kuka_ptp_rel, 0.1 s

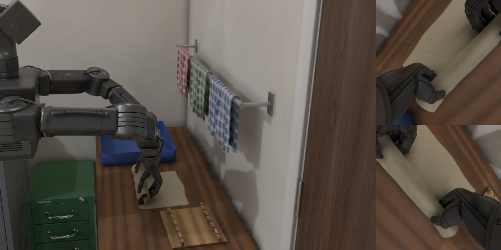R joints 92 16 -121 91 91 -60 71, 452 -29 34, -58 -4 -81, 81 4 -58, 11, tips 12 28 105, 17 52 105, 3 52 105, -10 51 102, -23 53 92. L joints 84 35 -108 94 82 -69 50, 468 134 33, -58 12 -81, -79 15 59, 9, tips 13 -30 104, 18 -51 105, 3 -51 105, -10 -49 102, -24 -50 92. Torso joints 701. Base. Camera 205 -1436 781, 26 91 -33, 96 -27 2

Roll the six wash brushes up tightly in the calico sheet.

R: PTP_REL {A1 -0.69, A2 -0.36, A3 0.56, A4 -1.85, A5 1.96, A6 -1.29, A7 -2.12}
R: GRIP(10.5)
R: SET_thumb({thumb_x 1.2, thumb_y -0.4, thumb_z 0.1})
L: PTP_REL {A1 0.33, A2 -1.49, A3 -0.84, A4 -2.50, A5 2.72, A6 -1.09, A7 -1.75}
L: GRIP(0.0)
L: SET_thumb({thumb_x -0.1, thumb_y -1.8, thumb_z -0.6})
